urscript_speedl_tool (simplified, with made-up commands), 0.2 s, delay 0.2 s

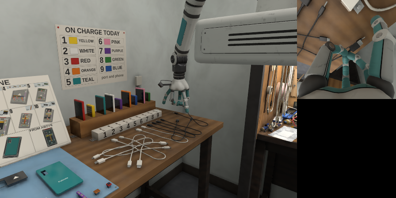R 163 285 1056, 2 100 7, 80 -6 59, 0, tips 0 -8 134, 89 -29 145, 4 5 135, -6 4 134, -90 -29 145. Base. Camera 354, 0 23 97, 100 1 0

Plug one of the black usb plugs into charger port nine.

speedl(in_tool([0.000, 0.000, 0.000, 0.00, 0.00, 0.00]), a=5)
rq_move(246)
set_thumb([0.000, 0.000, 0.000])
set_index([0.000, 0.000, 0.000])
set_middle([0.000, 0.000, 0.000])
set_ring([0.000, 0.000, 0.000])
set_little([0.000, 0.000, 0.000])
set_base([0.000, 0.000, 0.00])
